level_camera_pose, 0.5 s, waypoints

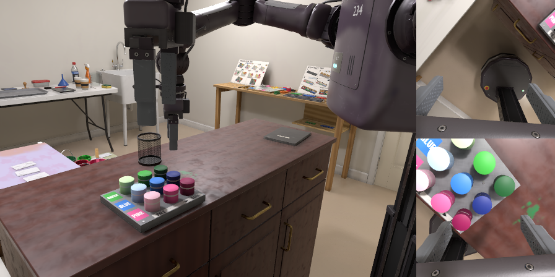R -90 271 787, -1 100 0, -17 0 98, 90. L -62 86 393, 0 100 0, 8 0 100, 110. Base. Camera 429, 1 32 95, 100 -3 0
R477568447499600500483500598090 L485522348500600500508500600110 B500500500

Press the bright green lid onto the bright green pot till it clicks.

R478567447500600500483500598090 L484522348500600500508500600110
